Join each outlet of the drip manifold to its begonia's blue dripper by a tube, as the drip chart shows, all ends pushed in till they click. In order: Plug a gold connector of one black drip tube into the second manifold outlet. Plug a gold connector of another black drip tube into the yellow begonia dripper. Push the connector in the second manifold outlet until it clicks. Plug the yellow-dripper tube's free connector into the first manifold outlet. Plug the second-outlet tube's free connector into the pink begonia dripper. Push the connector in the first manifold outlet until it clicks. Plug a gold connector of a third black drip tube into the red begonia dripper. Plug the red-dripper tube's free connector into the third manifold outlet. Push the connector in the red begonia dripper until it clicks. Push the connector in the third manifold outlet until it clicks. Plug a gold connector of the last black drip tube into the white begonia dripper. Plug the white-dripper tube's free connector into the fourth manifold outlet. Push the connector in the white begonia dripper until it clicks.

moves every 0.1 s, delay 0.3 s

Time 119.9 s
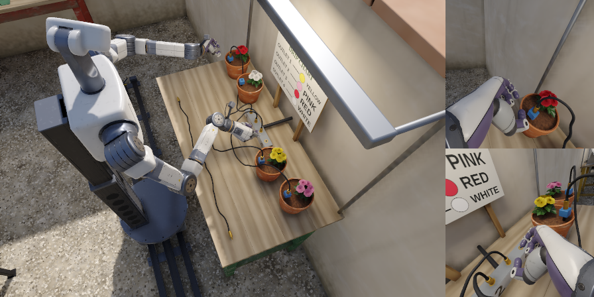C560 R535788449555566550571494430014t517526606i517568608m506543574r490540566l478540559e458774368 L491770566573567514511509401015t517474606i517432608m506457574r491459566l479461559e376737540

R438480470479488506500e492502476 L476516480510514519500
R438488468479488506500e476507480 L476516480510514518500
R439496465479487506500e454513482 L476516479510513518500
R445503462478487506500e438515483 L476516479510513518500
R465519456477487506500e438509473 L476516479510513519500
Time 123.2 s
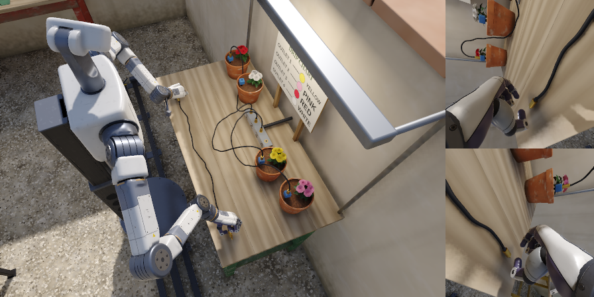C560 R510813330521580444594500535014t517526606i517568608m506543574r490540566l478540559e448725287 L435812521479580557406500465015t517474606i517432608m506457574r491459566l479461559e367739538

hold
R500509500499499500500 L500508500
R499517499499498500500 L499517499
R499523499 L499523499
R499521500 L500522499e505507496
R500517501500499499500 L500517500
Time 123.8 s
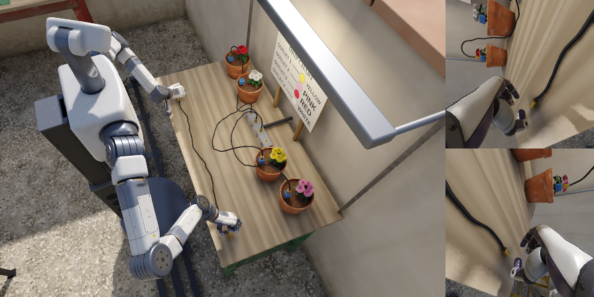C560 R510814330521580444593500536014t517526606i517568608m506543574r490540566l478540559e447727287 L435814521479580557406500465015t517474606i517432608m506457574r491459566l479461559e367741537

R500512501 L500512500
hold
hold
hold
R499502499500500501500t501505500i501495500 L501501500499500500500t501495500i501505500
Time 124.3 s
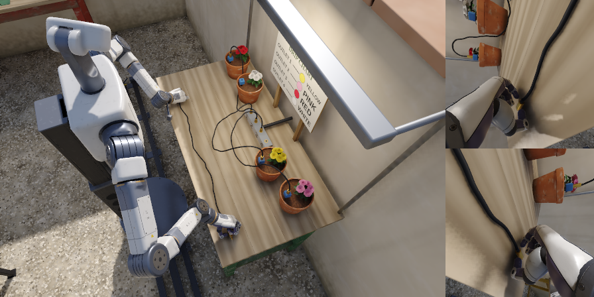C560 R510822330523579444593500537014t517526606i517568608m506543574r490540566l478540559e444733289 L435822521479580557406500465015t517474606i517432607m506457574r491459566l479461559e369743536

R499502499501500501500 L501501499
Ri501495500 L500501499499500500500
Ri501495500 Li500504500
R498503499500501501500i501495500 Lt500499500i500504500
Rt499497500i500495500 L500501500t500503500i500504500
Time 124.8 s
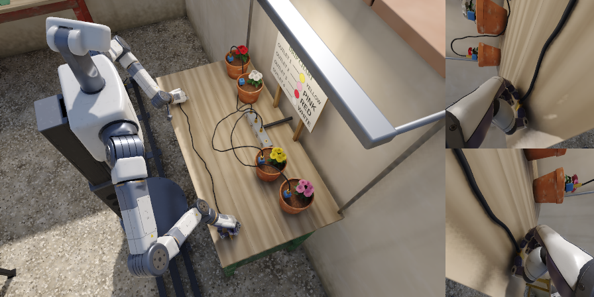C560 R510822330523580444593499537008t518531606i518564608m506543574r490540566l478540559e444733289 L435822521479580556406500465008t517470606i518436607m506457574r491459566l479461559e369743536

Ri500495500 Li500504500
Li500504501
Rt500498500i500495500 Li500504501
Li500504500
Ri500496501 Lt500501500i501505500
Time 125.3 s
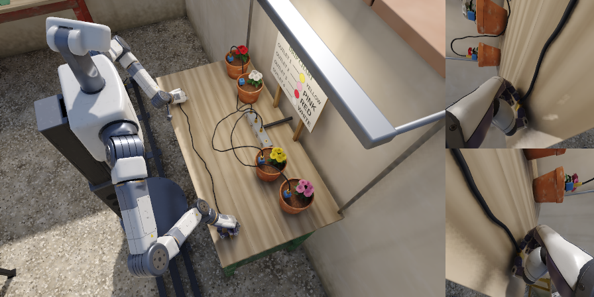C560 R510822330522580444593500537008t517528606i518560607m506543574r490540566l478540559e444733289 L435822521479580556406500465008t517472606i518441607m506457574r491459566l479461559e369743536

Ri500496501 Li501505500
Ri500496501 Li501505500
Ri500495500 Li499500500
Ri501495500 Lt501490497i501507496m500500499r500500499l500500499
R497503499t501506498i501495497 Lt502483493i503512491m500500497r499500497l501501498
